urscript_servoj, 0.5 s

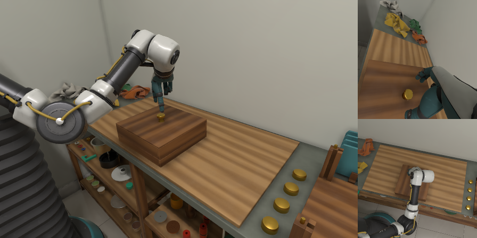R joints 34 38 94 69 -99 -42, 512 -354 171, 0 0 -100, 56 83 0, 78, tips 14 0 125, 24 93 125, 6 93 125, -9 40 66, -21 39 59. Torso joints 352. Base. Camera 62 -881 456, 64 62 -45, 68 -73 -3
servoj([0.5924, 0.6665, 1.6373, 1.2002, -1.7311, -0.7331])
rq_move(48)
set_thumb([0.014, 0.000, 0.125])
set_index([0.024, 0.093, 0.125])
set_middle([0.006, 0.093, 0.125])
set_ring([-0.009, 0.040, 0.066])
set_little([-0.021, 0.039, 0.059])
set_torso([0.352])
set_base([0.000, 0.000, 0.0000])

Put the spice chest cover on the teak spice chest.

servoj([0.5371, 0.8637, 1.7546, 1.4058, -1.6920, -0.6399])
rq_move(49)
set_thumb([0.015, 0.001, 0.125])
set_middle([0.006, 0.094, 0.125])
